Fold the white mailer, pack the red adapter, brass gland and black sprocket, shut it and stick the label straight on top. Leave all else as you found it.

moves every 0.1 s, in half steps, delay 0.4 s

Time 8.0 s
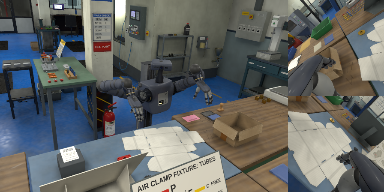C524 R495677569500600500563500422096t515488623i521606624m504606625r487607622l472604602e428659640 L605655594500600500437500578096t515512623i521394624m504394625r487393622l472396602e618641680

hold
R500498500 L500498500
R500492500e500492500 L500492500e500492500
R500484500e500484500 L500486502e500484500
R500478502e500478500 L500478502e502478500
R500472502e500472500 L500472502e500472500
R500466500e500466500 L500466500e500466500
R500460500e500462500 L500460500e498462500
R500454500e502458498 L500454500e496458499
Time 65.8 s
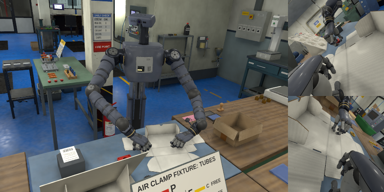C524 R507708515509600499599491493021t516521606i517571607m506543574r491540565l479539559e425639566 L558709528469593483582536544012t518472606i517434608m506457574r490460566l479461560e599657620

R504506491
Lt498500501
hold
Lt497500500
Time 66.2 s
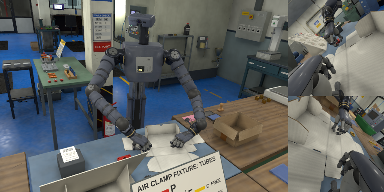C524 R507708515509600499599491493022t517521606i517572607m506543574r490540566l478539560e425639566 L558709528469593482582536544013t518473607i517434608m506457574r490460566l479461560e599657620

hold
R501506494
R501512494
R503518493
R507524494
R513524495
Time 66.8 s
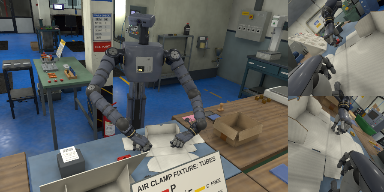C524 R507708515509600499599491493022t517521606i517572607m506543574r490540566l478539560e426639566 L558709528469593482582535544012t517472606i517434608m506457574r490460566l479461560e599657620

R514516499
R512508498
R512506498
R514506499
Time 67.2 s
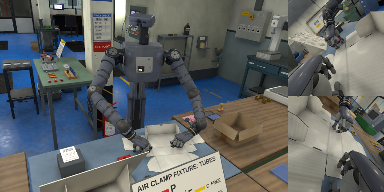C524 R508712515509600499599491493022t517521606i517572607m506543574r490540566l478539560e428641566 L558709528469593482582535545012t517472606i517434608m506457574r490460566l479461560e599657620

R514506499
R516506501t500501500
R518506500 Lt498500500
R518506500
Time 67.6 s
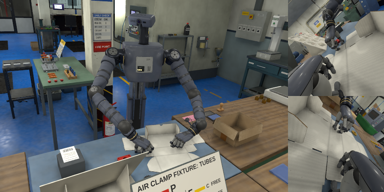C524 R510712515508600499599492493022t517521606i517572607m506543574r490540566l478539560e430641566 L558709528469593482582535544012t517472606i517434608m506457574r490460566l479461560e599657620

Lt498499500
Rt501504499
R516508499502498498500 L500524498
Rt502505499
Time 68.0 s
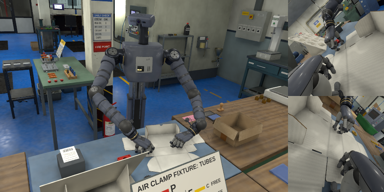C524 R511712515508600499599492493024t516519607i517572607m506543574r490540566l478539560e430641566 L558709528469594482582535544013t517473606i517434608m506457574r490460566l479461560e599657620

hold
Rt502506498 Lt499499500
Rt502507498
R515506501
R516502501t502508498
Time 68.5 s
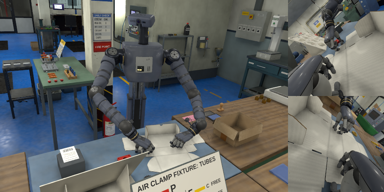C524 R511712515508600499599492494025t516518607i517572607m506543574r490540566l478539560e431641566 L558709528469594482582535544012t517472606i517434608m506457574r490460566l479461560e599657620

R516498501t502509498 L498524498
R516490501
R518484500t503510497
R520478500
R523476501t504511496
R528476504
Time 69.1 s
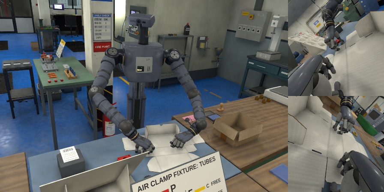C524 R511712515508600499599492494025t515518607i517572607m506543574r490540566l478539560e430641566 L558709528469594483582535544012t517472606i517434608m506457574r490460566l479461560e600657620

R531478504e504484489
R538480506t504510497
R540484508
R543490509
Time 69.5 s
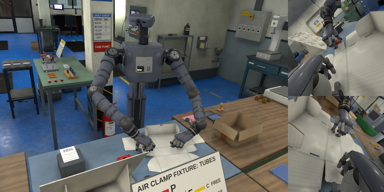C524 R512706515508600499599491494024t516519607i517572607m506543574r490540566l478539560e429638565 L558709528469594483582535544012t517472606i517434608m506457574r490460566l479461560e600657620

R540498508t502505500i499503500
R519502502502500498500
R493504495503500493500t501500502i500504500 Lt501500501
R468514486504502491500t499497504i500503500
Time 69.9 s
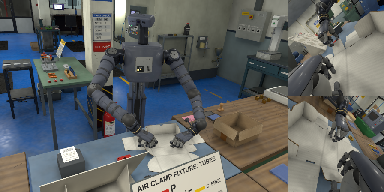C524 R516700516509600499599491494021t517522605i517572607m506543574r490540566l478539560e430635563 L558709528469594482582535544012t516472606i517434608m506457574r490460566l479461560e599657620

R457522482504502489500t499495504 Lt500501501
R455540483502500489500t498494502
R465554487502500491500t499495499 L496524501t499502501
R486554493t499496499
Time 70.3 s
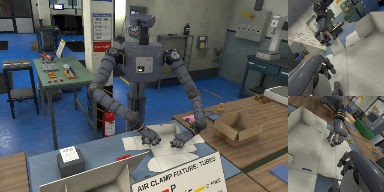C524 R518698517512599500599488494021t518524605i516576607m506543574r490540566l478539560e428636563 L558709528469593482582536544011t517471606i517434608m506457574r490460566l479461560e600657620

R507544496
R531528500498500498500 L498524500
R546512505496500499500e525502495
R544486505
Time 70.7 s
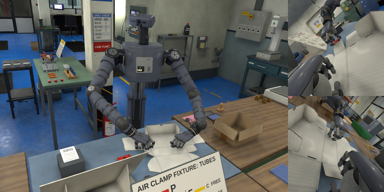C524 R510707515518598502598482493028t516518607i516577607m506543574r490540566l478539560e427642568 L558709528469593482582536544011t517471606i517434608m506457574r490460566l479461560e599657620

R533464503496500499500t500503499i500497500
R534454505497496497500t500504499l500500499
R543456509501494494500t501508499i501494499m500500497r500500497l500500497
R553470511500494490500t501510498i501492498l501500497 Lt499502500
